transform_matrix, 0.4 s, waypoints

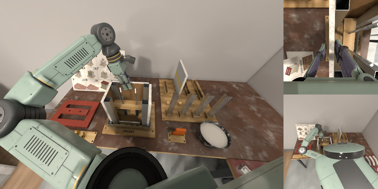R 632 -71 186, -10 -26 -96, -93 37 0, 27. Base. Head -17 47. Camera 232 -24 529, 65 -20 -73, -30 -95 0
matrix: -0.357 -0.929 -0.100 0.632 -0.892 0.371 -0.258 -0.071 0.277 -0.003 -0.961 0.186; gripper: 0.027
base: 0.000 0.000 0.000
head: -0.302 0.819

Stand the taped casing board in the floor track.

matrix: -0.359 -0.928 -0.099 0.632 -0.891 0.372 -0.260 -0.071 0.278 -0.005 -0.961 0.196; gripper: 0.026
base: 0.000 0.000 0.001
